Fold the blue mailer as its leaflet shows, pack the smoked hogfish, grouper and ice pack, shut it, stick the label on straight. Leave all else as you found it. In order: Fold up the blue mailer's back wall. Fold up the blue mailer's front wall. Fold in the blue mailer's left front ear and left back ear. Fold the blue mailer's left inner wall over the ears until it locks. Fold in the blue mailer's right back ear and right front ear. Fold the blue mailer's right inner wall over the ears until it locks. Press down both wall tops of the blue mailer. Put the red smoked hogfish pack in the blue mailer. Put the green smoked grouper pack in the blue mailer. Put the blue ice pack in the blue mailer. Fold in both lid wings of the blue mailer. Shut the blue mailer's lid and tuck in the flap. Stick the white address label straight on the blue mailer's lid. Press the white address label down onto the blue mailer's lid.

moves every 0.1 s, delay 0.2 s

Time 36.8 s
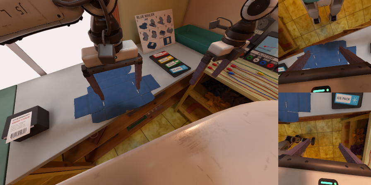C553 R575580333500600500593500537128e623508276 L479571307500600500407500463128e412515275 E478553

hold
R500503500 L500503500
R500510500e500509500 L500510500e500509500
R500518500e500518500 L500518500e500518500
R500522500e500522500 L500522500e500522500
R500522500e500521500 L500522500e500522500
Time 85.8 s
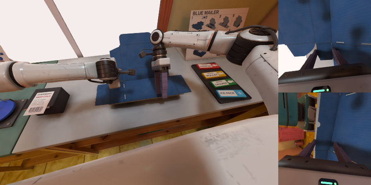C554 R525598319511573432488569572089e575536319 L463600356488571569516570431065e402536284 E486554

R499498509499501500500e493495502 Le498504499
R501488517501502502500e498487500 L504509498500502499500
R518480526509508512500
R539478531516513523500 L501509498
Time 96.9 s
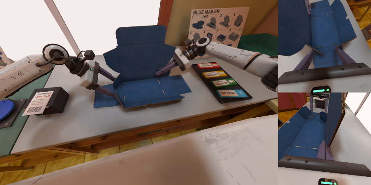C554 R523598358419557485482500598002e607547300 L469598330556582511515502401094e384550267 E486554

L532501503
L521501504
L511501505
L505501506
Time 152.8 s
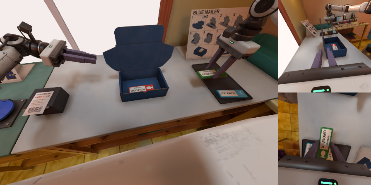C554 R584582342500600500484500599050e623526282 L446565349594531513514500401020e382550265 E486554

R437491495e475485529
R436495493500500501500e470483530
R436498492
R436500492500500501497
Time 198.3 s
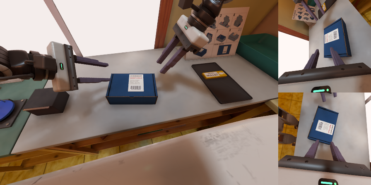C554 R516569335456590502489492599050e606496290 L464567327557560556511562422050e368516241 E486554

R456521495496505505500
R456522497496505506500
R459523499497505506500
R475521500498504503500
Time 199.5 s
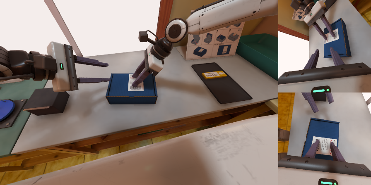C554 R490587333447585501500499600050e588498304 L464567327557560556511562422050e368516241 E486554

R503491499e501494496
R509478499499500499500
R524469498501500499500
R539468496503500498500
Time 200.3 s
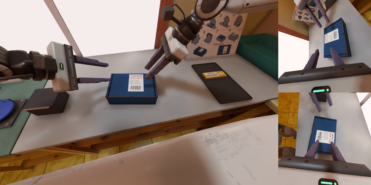C554 R511569331449586505501495600050e607496288 L464567327557560556511562422050e368516241 E486554

R515492498
R505498500500500499500
hold
R500500500
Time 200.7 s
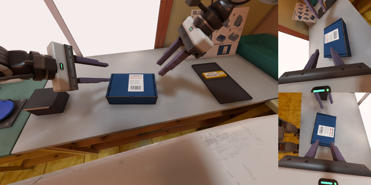C554 R518564330450586506500493600050e613499283 L464567327557560556511562422050e368516241 E486554

hold
hold
hold
hold
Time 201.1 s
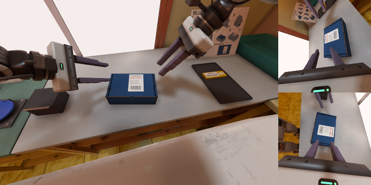C554 R519564330450586506500493600050e613499283 L464567327557560556511562422050e368516241 E486554

hold
hold
hold
hold
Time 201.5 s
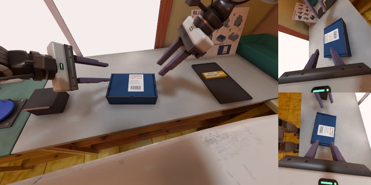C554 R518564330450586506500493600050e613499283 L464567327557560556511562422050e368516241 E486554

done
